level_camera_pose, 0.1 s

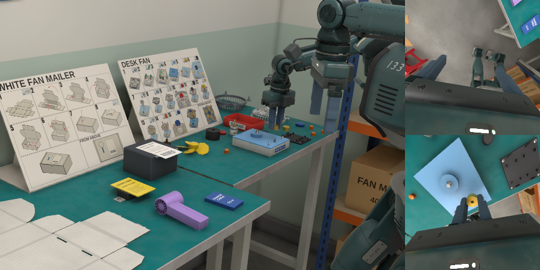R 294 599 1887, 0 100 0, 81 0 58, 22. L 267 334 1126, 0 100 0, -4 0 100, 110. Base. Camera 679, 3 33 94, 100 -8 0
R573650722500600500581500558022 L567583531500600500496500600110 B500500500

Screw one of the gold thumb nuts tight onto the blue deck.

R579652723501600500574499567000 L567584531
